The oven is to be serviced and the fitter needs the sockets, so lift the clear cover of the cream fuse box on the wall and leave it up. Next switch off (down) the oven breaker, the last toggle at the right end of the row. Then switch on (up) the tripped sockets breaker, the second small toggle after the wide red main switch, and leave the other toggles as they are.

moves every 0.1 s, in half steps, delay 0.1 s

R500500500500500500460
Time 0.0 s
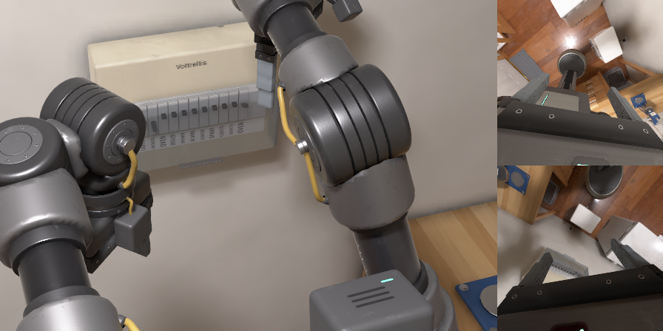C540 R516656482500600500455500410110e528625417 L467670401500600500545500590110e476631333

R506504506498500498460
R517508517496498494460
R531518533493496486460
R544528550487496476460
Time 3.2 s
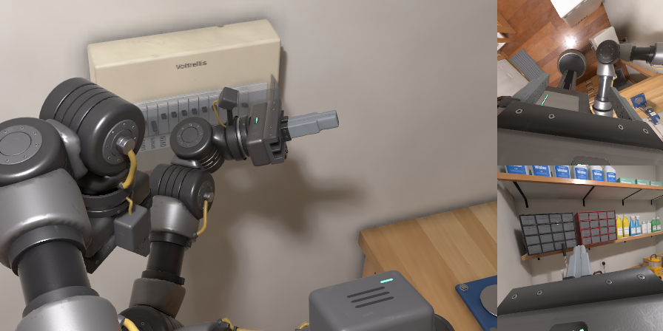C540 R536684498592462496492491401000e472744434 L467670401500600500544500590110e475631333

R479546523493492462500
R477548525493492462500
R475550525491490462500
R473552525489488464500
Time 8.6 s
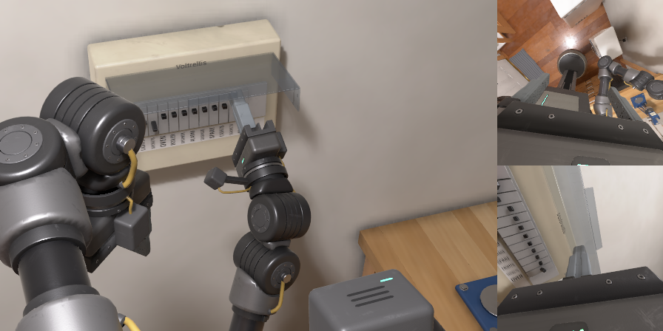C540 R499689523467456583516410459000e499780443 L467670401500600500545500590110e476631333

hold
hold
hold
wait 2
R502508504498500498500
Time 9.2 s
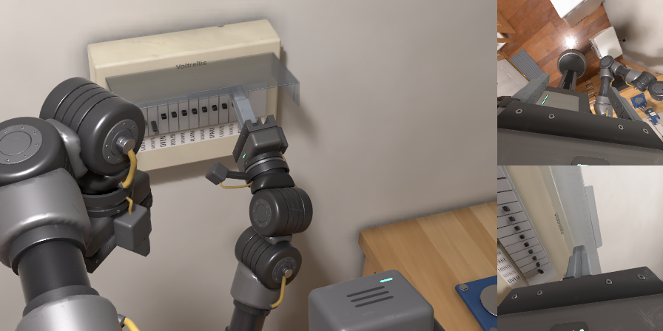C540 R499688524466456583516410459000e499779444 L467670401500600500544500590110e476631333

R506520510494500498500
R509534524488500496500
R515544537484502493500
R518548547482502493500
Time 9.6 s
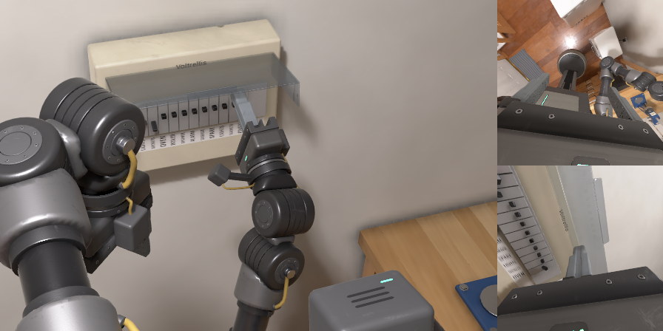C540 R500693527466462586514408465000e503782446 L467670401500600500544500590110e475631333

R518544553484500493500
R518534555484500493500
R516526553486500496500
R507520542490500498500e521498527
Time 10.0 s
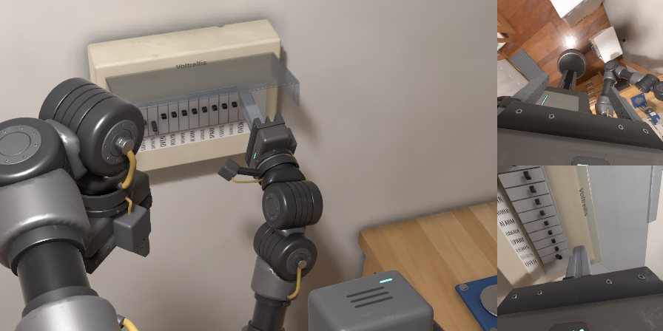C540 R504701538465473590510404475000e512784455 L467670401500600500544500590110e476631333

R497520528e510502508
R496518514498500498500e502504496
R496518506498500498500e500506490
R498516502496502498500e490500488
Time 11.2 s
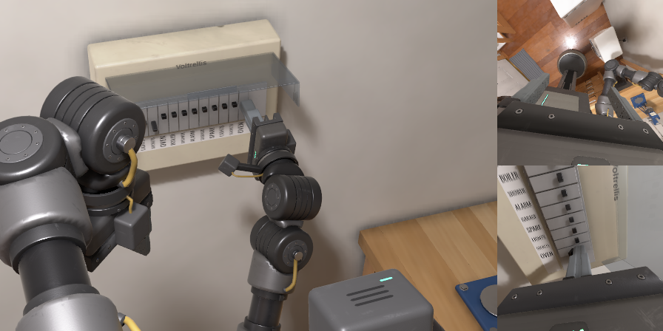C540 R504710544466484593505401485000e508783452 L467670401500600500544500590110e475631333

hold
R500500496
R500498490
R499498480
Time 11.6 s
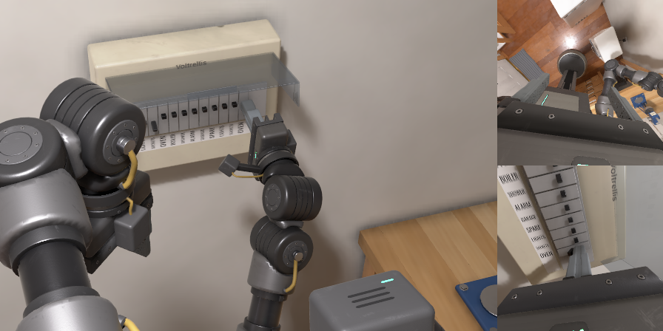C540 R504710543466484593505401485000e507783451 L467670401500600500544500590110e476631333

R495500470500498500500
R477506463500496500500
R459512465500494500500
R437522468498490500500
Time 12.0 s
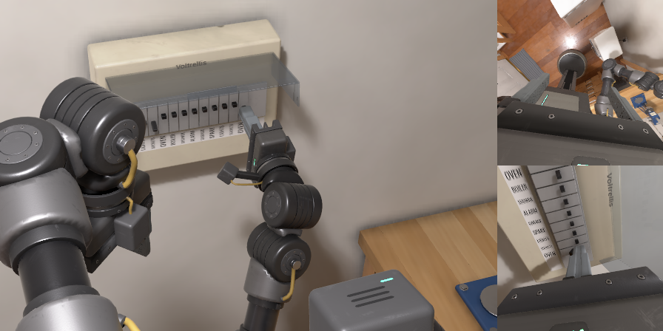C540 R501711537464484592506401485000e502783443 L467670401500600500544500590110e476631333

R423528469498486500500
R415530471498486500500
R413528473500488500500
R415522477500492500500e476494443
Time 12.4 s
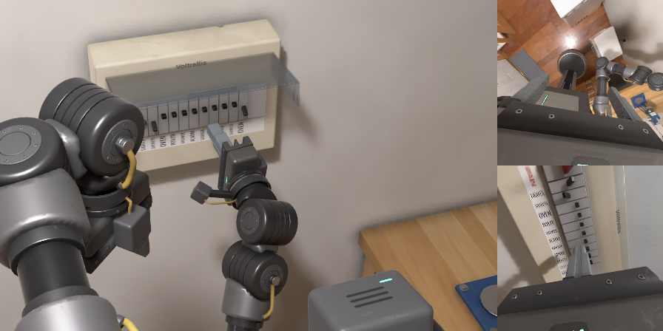C540 R485716531456485589507401487000e497783431 L467670401500600500544500590110e476631333

R423518481500494498500e495504466
R434514492500496498500e506508490
R446510504500496500500e502502500
R461502515e494494506
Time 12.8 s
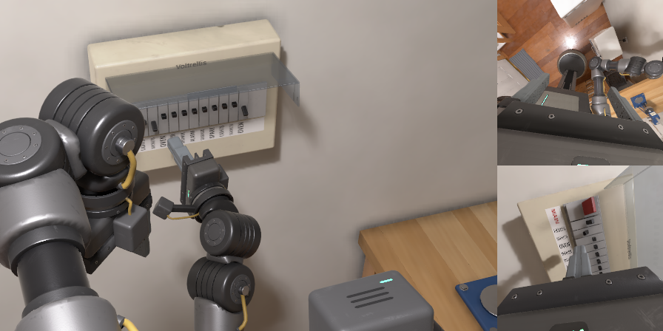C540 R470720528453485587507401487000e496783427 L467670401500600500544500590110e476631333

R475496517e492488512
R488490512e490488512
R494484504e488488510
R498480500e488486508
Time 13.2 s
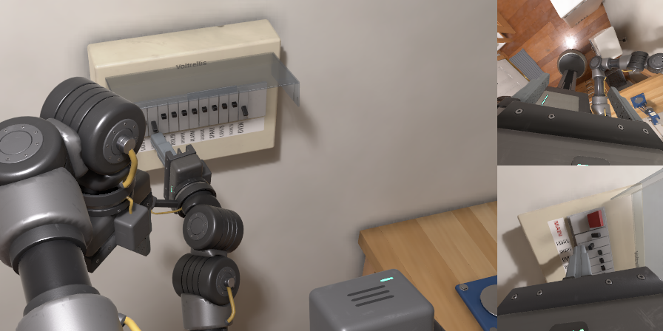C540 R465719531452485587507401487000e494781428 L467670401500600500544500590110e475631333

R500480500e488484508
R502480500e488484506
R500482502e488486506
R500488500e492490504
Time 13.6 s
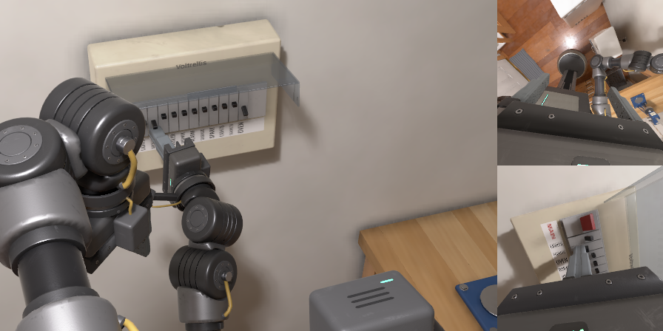C540 R465715531452485586507401487000e492778430 L467670401500600500544500590110e475631333

R500494500e496494502
Re498498500
hold
hold
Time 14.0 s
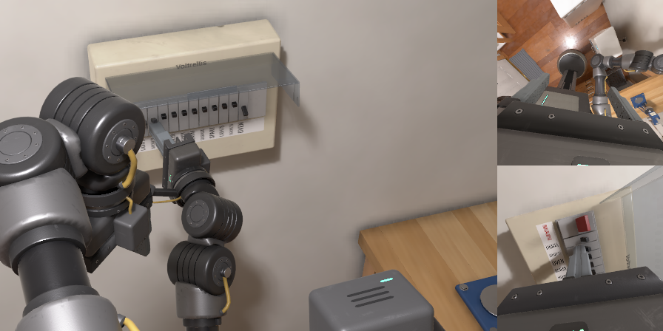C540 R465714531452486586507401487000e491778430 L467670401500600500544500590110e475631333

R502500494e506506500
R504502486e514514500
R511508472e522524493
R515514463500500500540e525530481
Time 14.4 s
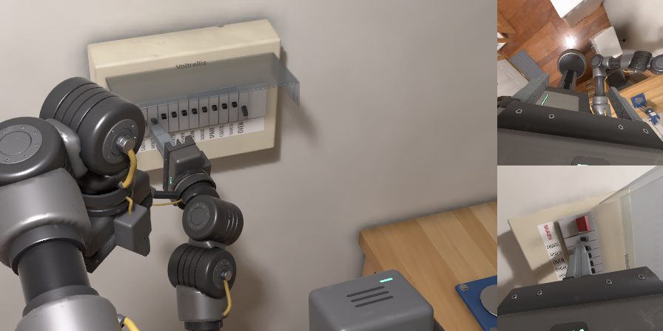C540 R466715528452485586507401487000e494780429 L467670401500600500544500590110e475631333

R524518449504500502540e545546476
R532522437508500504540e561558468
R538526433510500504540e564558454
R540524433508500504540e564552452
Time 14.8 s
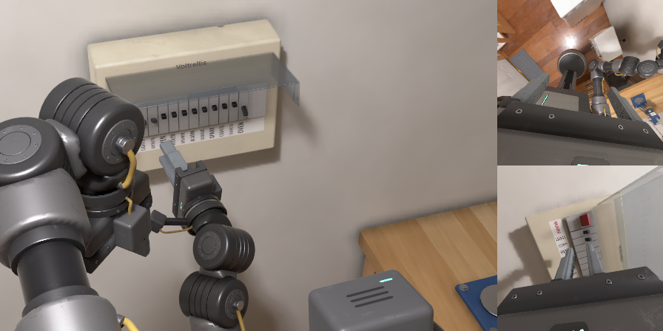C540 R472719516452481586509402483038e504791422 L467670401500600500544500590110e475631333

R536518439506500504540e565546464
R530516449506500504540e561538476
R519512465504500502540e544528488
R511508480502500500529e528516495
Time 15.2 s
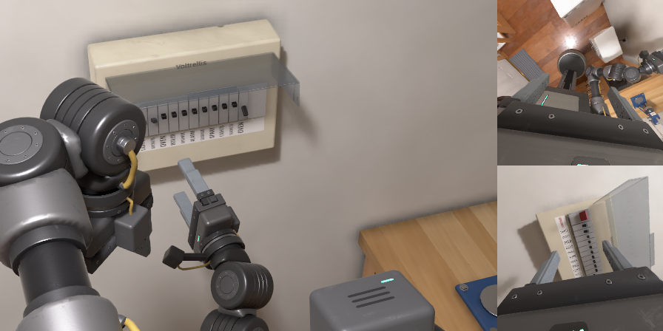C540 R479723506453476585512403479095e516798416 L467670401500600500544500590110e475631333

R504502492e514506498
Re506502500
R500500498
hold
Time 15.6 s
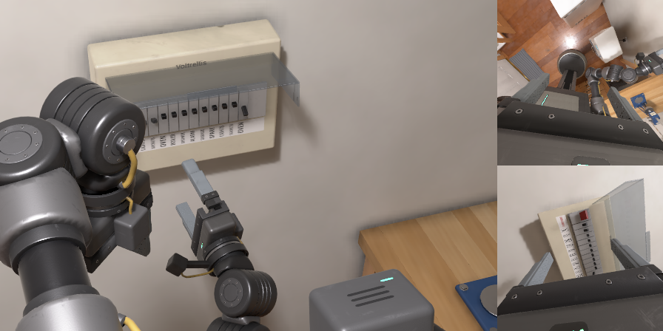C540 R479723505453476585511403479110e518799416 L467670401500600500544500590110e476631333

hold
hold
hold
hold
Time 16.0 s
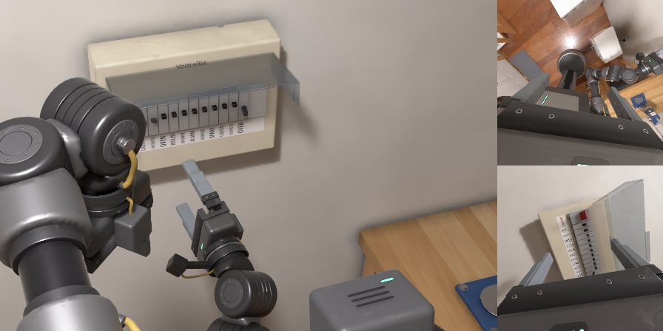C540 R479723505453476585511403479110e518799416 L467670401500600500544500590110e476631333

hold
hold
hold
hold
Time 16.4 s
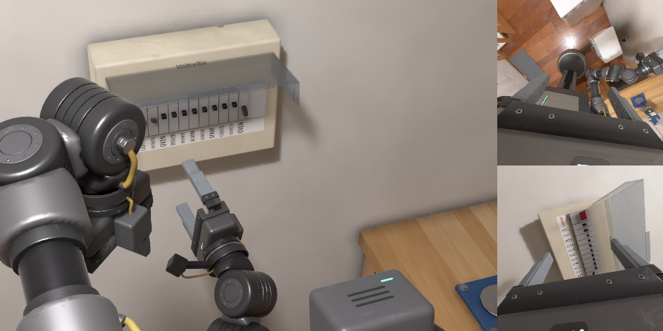C540 R479723505453476585511403479110e517799416 L467670401500600500544500590110e476631333

done
